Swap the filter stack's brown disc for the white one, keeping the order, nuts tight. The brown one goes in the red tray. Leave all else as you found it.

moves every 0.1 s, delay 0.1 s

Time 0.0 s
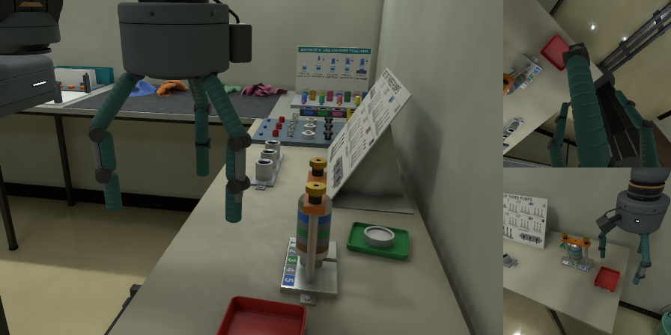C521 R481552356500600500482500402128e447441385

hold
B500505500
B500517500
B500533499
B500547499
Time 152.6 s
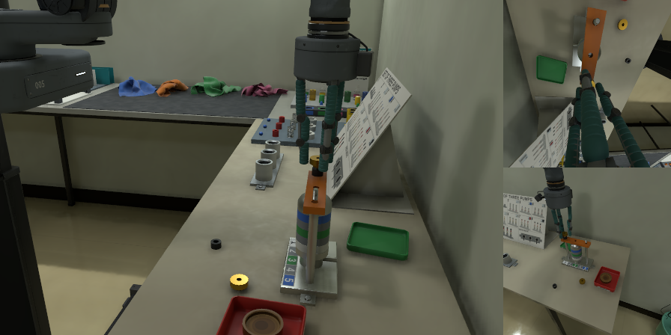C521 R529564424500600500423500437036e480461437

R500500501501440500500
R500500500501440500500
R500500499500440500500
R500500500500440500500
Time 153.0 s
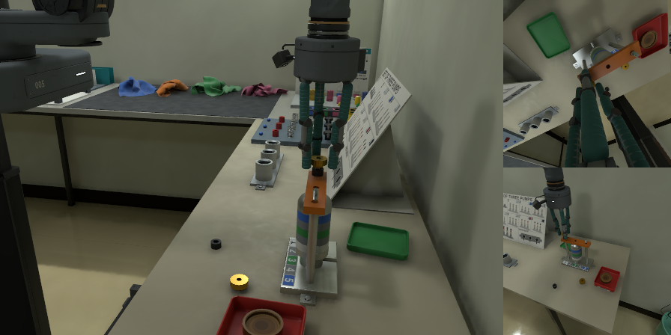C521 R529564424500600500512500401036e480460435

R500500501500440500500e500499498
R500500500501440500500
R500500500501439500500
R500500499500439500500
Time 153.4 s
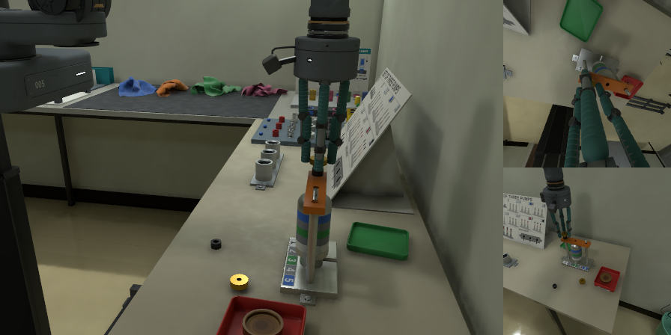C521 R529564424500600500585500447036e480459433

R500500500500440500500
R500500500500440500500
R500500500500444500484
R500500500500465500500
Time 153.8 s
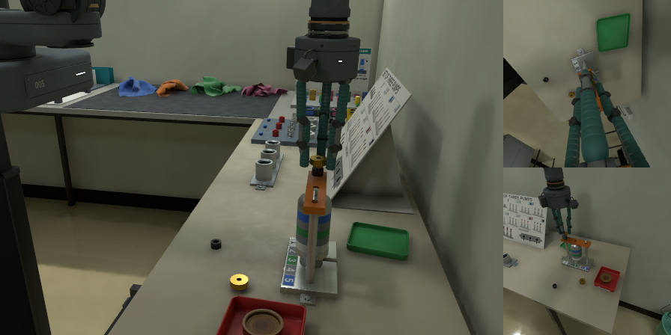C521 R529564424500600500595500533036e480459431

R500500500500493500500
R500500500500525500500
R500500500500548500500
R500500500500558500500
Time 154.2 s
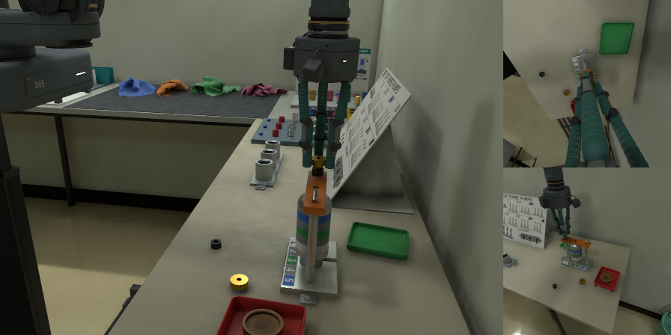C521 R529564424500600500596500528028e480459431

R500500500500560500500
R500500500500561500500
R500500500500561500500
R500500500500560500500e501502508
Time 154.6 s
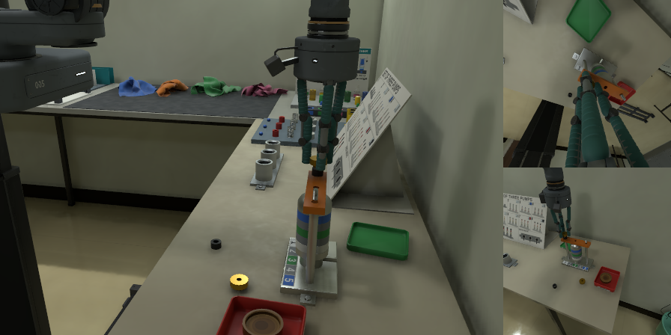C521 R529564424500600500588500452028e480459433

R500500500500560500500
R500500500500561500500
R500500500500561500500
R500500500500560501500
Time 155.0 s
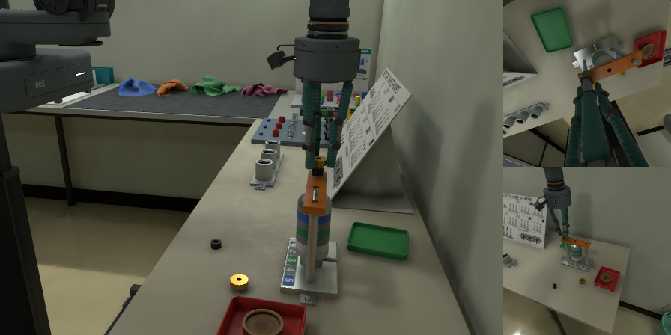C521 R529564424500600500506500400027e480460435

R500500500500560501500
R500500500500560500500
R500500500500560500500
R500500500500561501490
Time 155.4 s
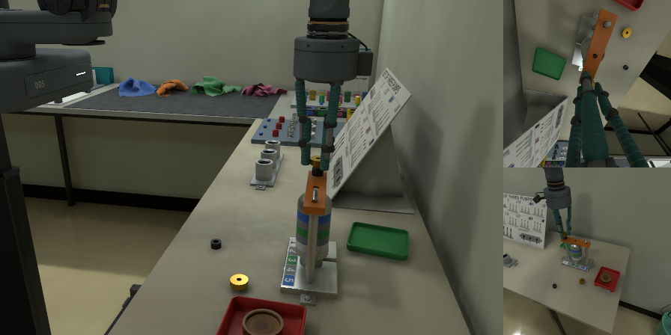C521 R529564424500600500426501432027e480461437

R500500500500561501500
R500500500500560500500
R500500500500560500500
R500500500500560501500
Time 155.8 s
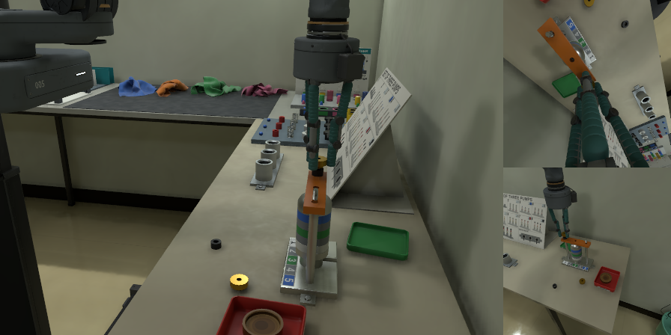C521 R529564424501600500401500515027e480462439

R500500500500560501500
R500500500500561501500
R500500500500561501500
R500500500500560501500
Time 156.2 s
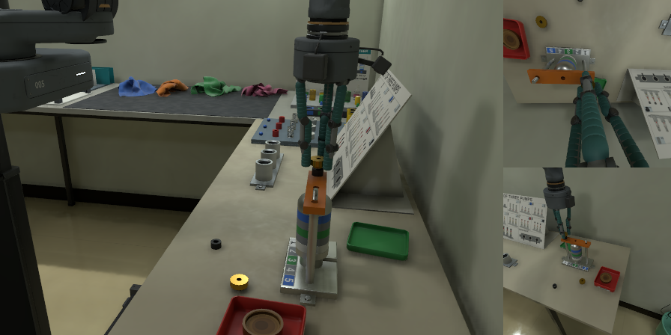C521 R529564424500600500450500587027e479464441

R500500500500556501510e499509505
R500500500500535501508
hold
hold
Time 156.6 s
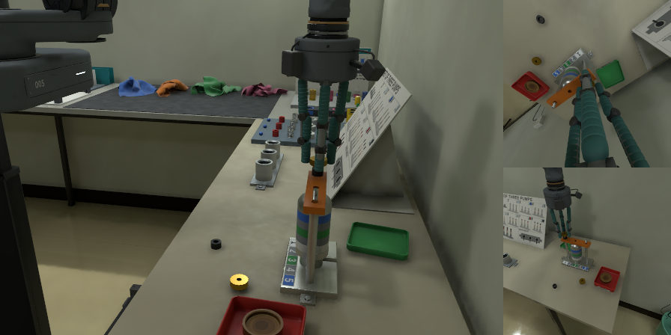C521 R529564424500600500512500599036e478467443

R500501499500499500500
hold
hold
hold
hold
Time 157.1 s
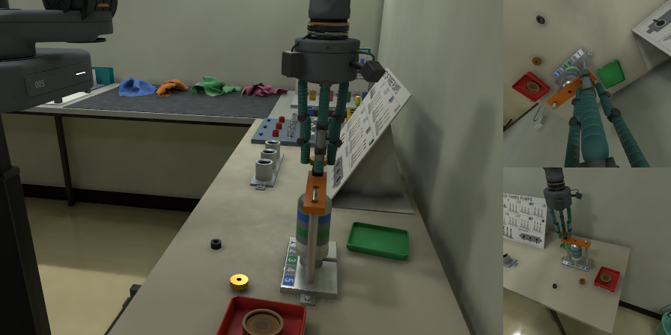C521 R529564424500600500511500599036e479467442

R500500500500475500500
R500500500500450500500
R500500500500440500500
R500500500500440500500
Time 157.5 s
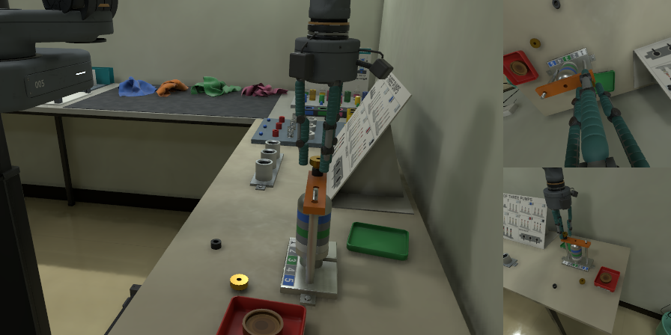C521 R529564424500600500465500594036e479466442

R500499500500440500500
R500499501501440500500
R500500500501439500500
R500500499501439500500
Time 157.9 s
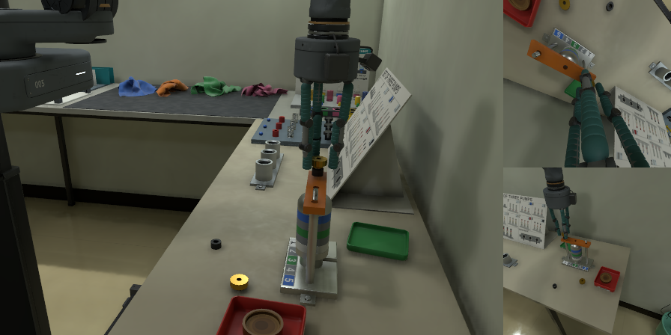C521 R529564424500600500405500532036e480464440

R500500500500440500500
R500500500500440499500
R500500500501440500500
R500500500501440500500
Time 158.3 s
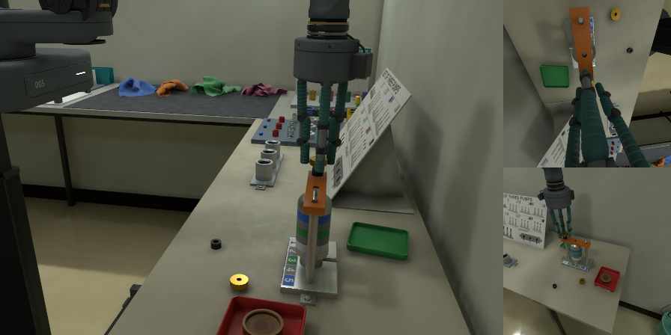C521 R529564424500600499410500455036e480461438

R500500500501440500500
R500500500500440500500
R500500500500439500500
R500500500500439500500
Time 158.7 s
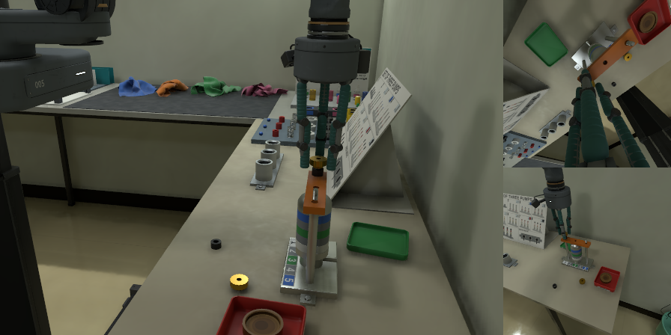C521 R529564424500600500490500401036e480460436

R500500499501440500500
R500500500501440500500
R500500500500440500500
R500500500500440500500
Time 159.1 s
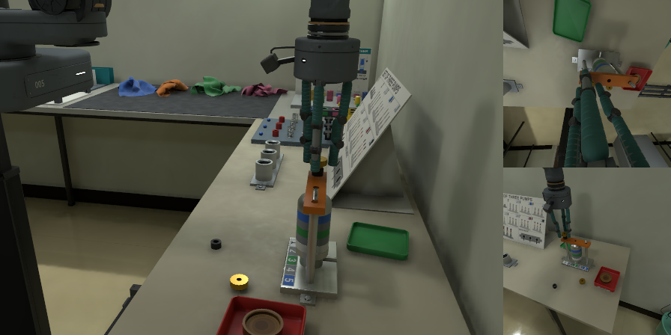C521 R529564424500600500571500430036e480459434

R500500500500440500500
R500500500500440500500
R500500500500440500500
R500500500501444500484
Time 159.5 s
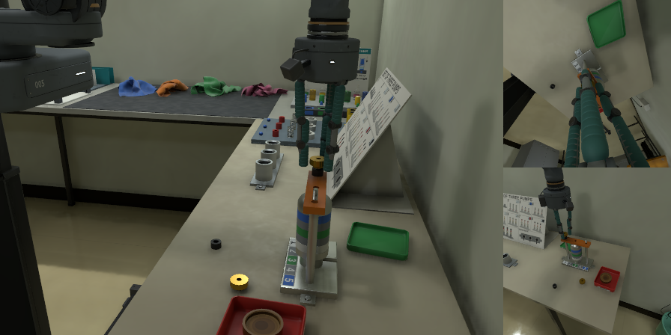C521 R529564424500600500599500511036e480459432

R500500500501465500500
R500500500500492500500
R500500500500524500500
R500500500500548500500
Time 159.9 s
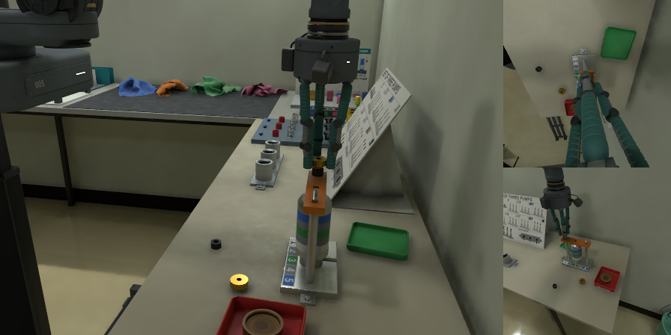C521 R529564424500600500589500546029e480459430

R500500500500559500500e502500508
R500500500500561500500
R500500500499561500500
R500500500500560501500
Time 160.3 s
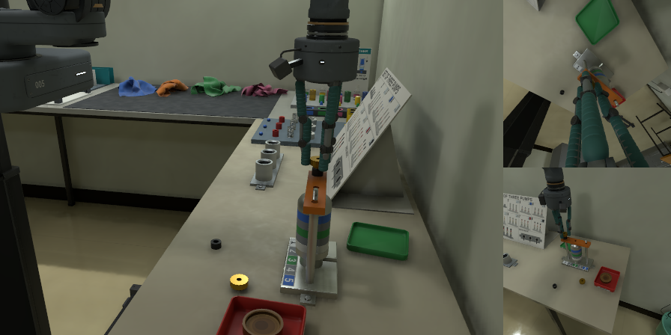C521 R529564424500600500593500462028e480459433

R500500500500560500500
R500500500500560500500
R500500500500561501500
R500500500500561501500
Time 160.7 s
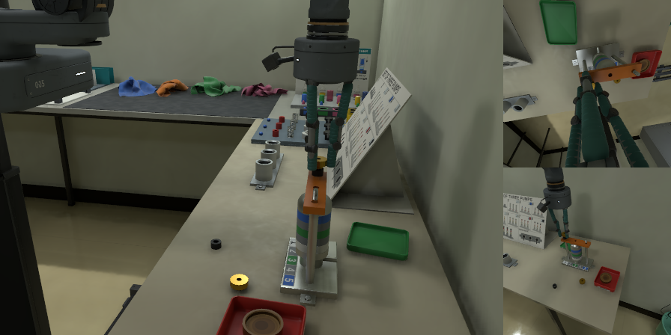C521 R529564424500600500529500404028e480460435

R500500500500560500500
R500500500500560500500
R500500500500560500500
R500500500500560500500
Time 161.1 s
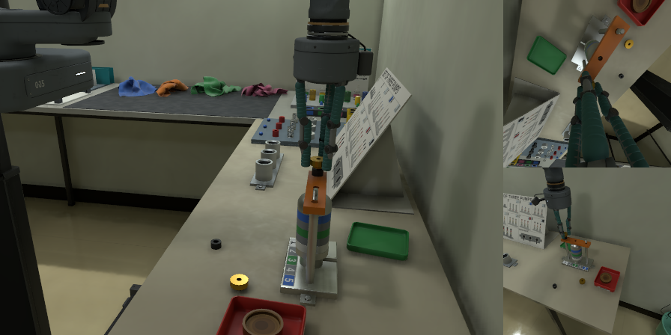C521 R529564424500600500443500418028e480461437

R500500500500561501500
R500500500500561501500
R500500500500560500500
R500500500500560500500
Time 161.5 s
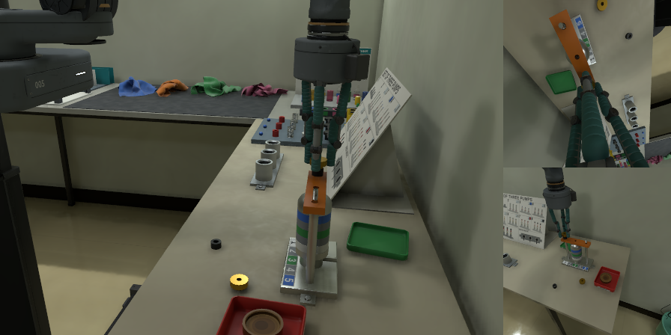C521 R529564424500600500400500493028e480462438

R500500500500561500500
R500500500500561500500
R500500500500560501500e498508506
R500500500500560501500
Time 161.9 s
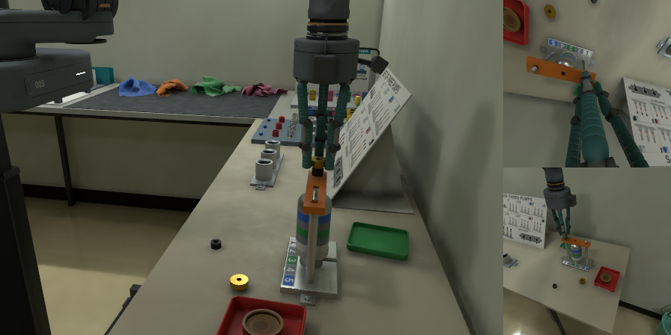C521 R529564424500600500432500573028e479464440

R500500500500560501500
R500500500499556501510
R500500500500535501508
R500500500500508500500
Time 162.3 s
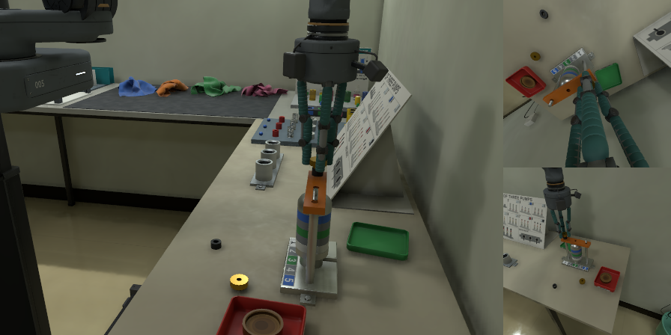C521 R529564424500600500508500600029e479467442

R500501500500476500500
R500500500500452500500
R500500500500441500500
R500500500500439500500
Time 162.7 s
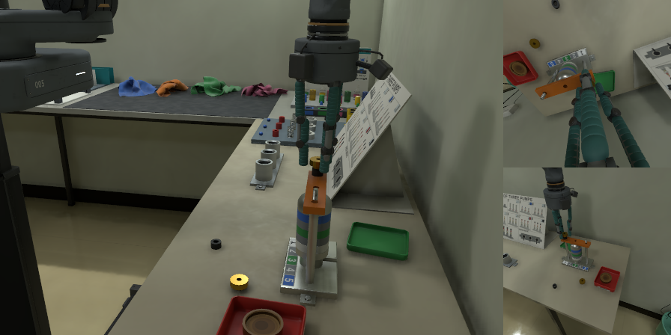C521 R529564424500600500476500597036e479466442

R500500500500439500500
R500500500500440500500
R500500500501440500500
R500500500501440500500
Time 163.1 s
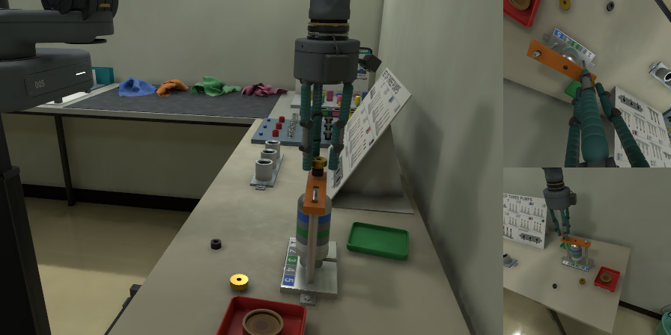C521 R529564424500600500409500542036e480464440

R500500499500440500500
R500500500500440500500
R500500500501439500500
R500499500501439500500
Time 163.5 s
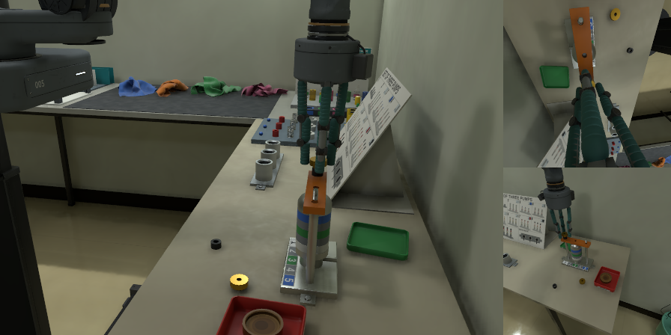C521 R529564424500600499416500446036e480462438

R500500500501440500500
R500500500500440500500
R500500500500440500500
R500500500501440500500
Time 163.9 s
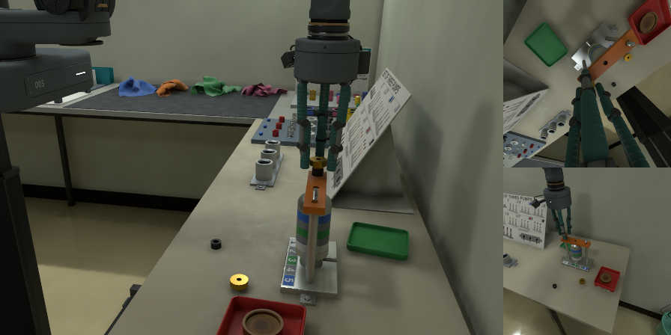C521 R529564424500600499490499401036e480460436

R500500500501440500500
R500500499500440500500
R500500500500440500500
R500500500500439500500
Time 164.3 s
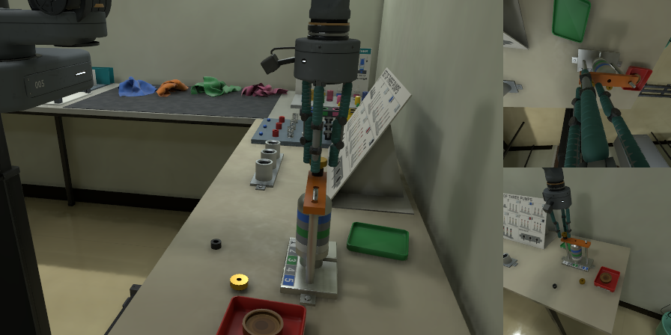C521 R529564424500600500571500429036e480460434

R500500500501439500500
R500500500501440500500
R500500500500440500500
R500500500500444500484
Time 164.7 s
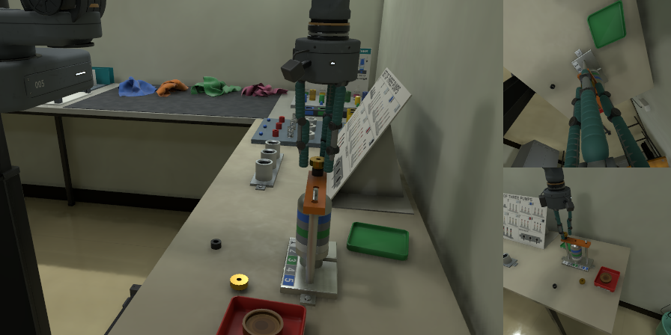C521 R529564424500600500599500511036e480460431

R500500500500466500500
hold
hold
hold
